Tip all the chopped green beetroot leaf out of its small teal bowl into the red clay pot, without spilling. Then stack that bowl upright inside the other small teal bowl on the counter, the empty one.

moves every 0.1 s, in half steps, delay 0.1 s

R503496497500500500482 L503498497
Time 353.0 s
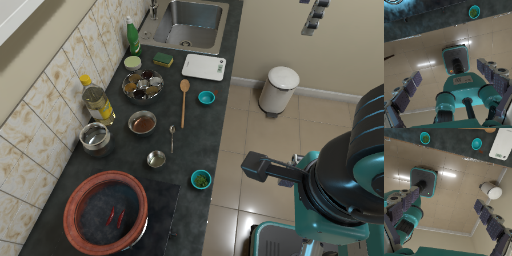C557 R565577377500600500521500598116e643543312 L534592268500600500521500598116e629542219

R494508489503504501500 L504496492
R484526476504508505500 L504494486
R467552456509516510500 L507490470
R453576440513522515500 L510486453
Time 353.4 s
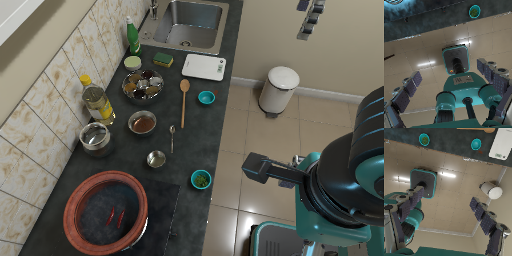C557 R564580376499600501524499597098e644543311 L535591267500600500521500598116e629542219

R445594427516526518500 L512480435
R443602422517528520500 L516476419
R443606422515530520500 L516472408
R444608424515530520500 L518470401
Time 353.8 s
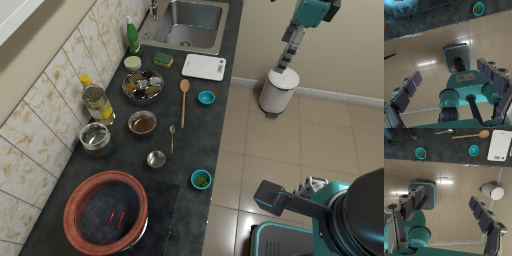C557 R554595365491599511538493592098e652542304 L536589256500600500521500598116e633542216

R446610425515530520500 L518470401
R446610425517530520500 L519470403
R449612426517530520500 L517472410
R449612426515528520500 L518476419
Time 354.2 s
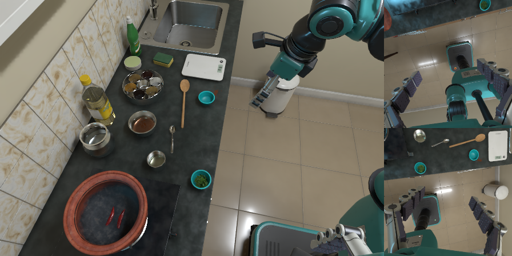C557 R545614353483596523555489583098e656541302 L539584240500600500521500598116e639542214

R449614428515528520500 L513480437
R450614430515528520500 L510486455
R451614432515530520500 L508490472
R453616433515530520500
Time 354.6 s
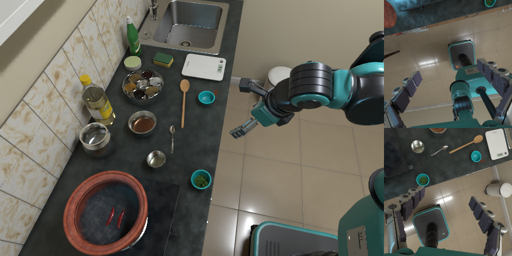C557 R536634341478591536569489572098e651542303 L541581230500600500521500598116e643542214

R454618435515530520500
R454618437514530518500
R456620441514530518500
R456622443514530518500
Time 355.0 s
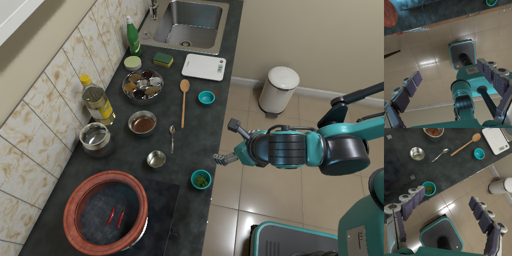C557 R528653331475584548581491557098e633544302 L541581229500600500521500598116e643542214

R457624445514528518500
R458626448516528518500
R459628457514528518500
R459632463514528517500
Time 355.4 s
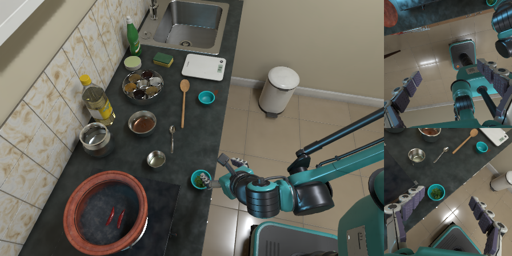C557 R520674322475576560590496543098e609555296 L541581229500600500521500598116e643542214

R462626474511522513500
R468618487
R477598499
R484576509
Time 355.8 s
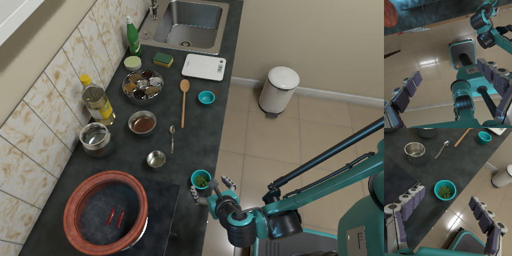C557 R514695318477570568595500532098e588574288 L541581229500600500521500598116e644542214

R491548511
R497524509
hold
hold
